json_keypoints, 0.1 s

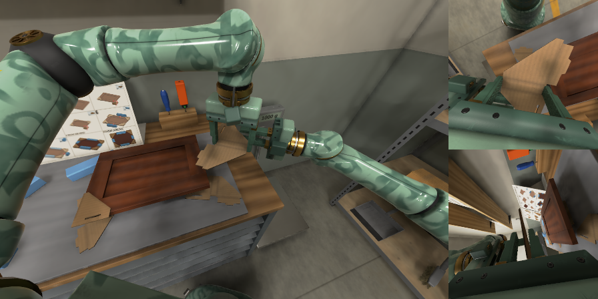R 497 30 220, 9 100 -1, -2 -1 -100, 22. L 445 57 229, 0 0 -100, 10 99 0, 82. Base. Head 12 45. Camera 159 17 492, 69 15 -71, 21 -98 0
{"right": {"points": [486.5, -89.4, 221.4, 497.2, 30.4, 241.1, 496.4, 29.9, 199.0]}, "left": {"points": [444.8, 57.0, 348.8, 449.9, 107.2, 228.6, 439.7, 5.9, 229.0]}, "base": [0.0, 0.0, 0.000], "head": [0.209, 0.787]}

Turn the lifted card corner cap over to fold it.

{"right": {"points": [488.1, -71.7, 221.1, 499.2, 48.1, 240.6, 498.3, 47.6, 198.4]}, "left": {"points": [444.8, 57.0, 348.8, 449.6, 104.3, 228.6, 439.9, 8.8, 229.0]}, "head": [0.207, 0.787]}
